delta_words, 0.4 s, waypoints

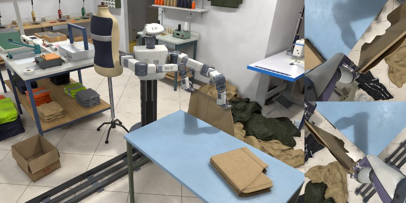R 337 832 1814, 69 63 36, -28 69 -67, 0, tips 16 41 126, 23 54 127, 4 49 125, -13 47 122, -28 49 110. L 543 832 1551, 76 61 23, 49 -77 41, 0, tips 16 -42 124, 22 -53 126, 6 -51 128, -13 -47 122, -28 -49 109. Base. Camera 1725, 0 46 89, 100 0 0

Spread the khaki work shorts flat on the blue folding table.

R left 1 away 2 tipaway 0t504539479i495476489m501490495r500501500 L up 1 near 2 tipnear 1t504468482i496523489m499514492r500500500l500500500 B514477500
